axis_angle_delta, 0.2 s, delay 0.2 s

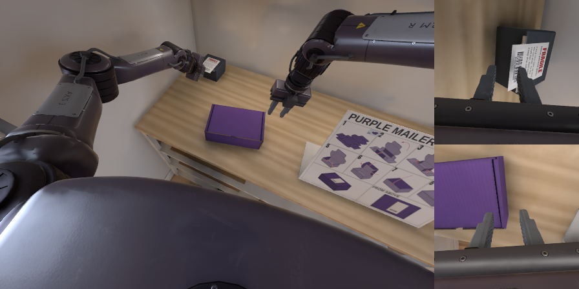R 541 -96 171, -1 11 -99, 6 -99 -11, 36. L 793 282 86, 71 -7 -70, 69 -17 71, 30. Base. Camera 120 18 631, 45 12 -89, 26 -97 0

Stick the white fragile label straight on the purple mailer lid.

right position: 0.0 0.0 0.0
left position: 2.7 -0.8 -0.1; rotation: 0.56 -0.71 0.42 0.1
base: 0.0 0.0 0.0
